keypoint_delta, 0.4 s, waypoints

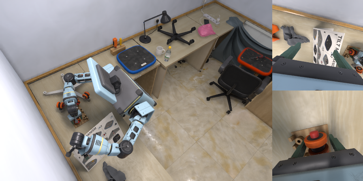R -437 1534 767, 1 100 0, -78 0 -63, 74. L -274 1252 399, 0 100 0, -61 0 79, 110. Base. Camera 2333, 6 80 60, 100 -7 0

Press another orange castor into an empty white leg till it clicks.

R500500500469500475531500525 L500500500500501500500501500 B499500500
